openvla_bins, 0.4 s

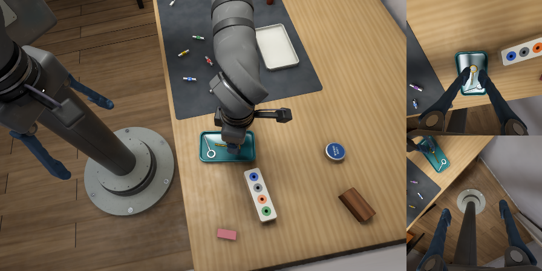R -207 0 441, 9 41 91, -38 86 -35, 124. L 82 19 655, 9 40 91, -23 90 -37, 21. Camera 654, -8 -41 -91

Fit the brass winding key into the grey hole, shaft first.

128 128 128 128 128 128 255 128 128 128 127 127 128 43
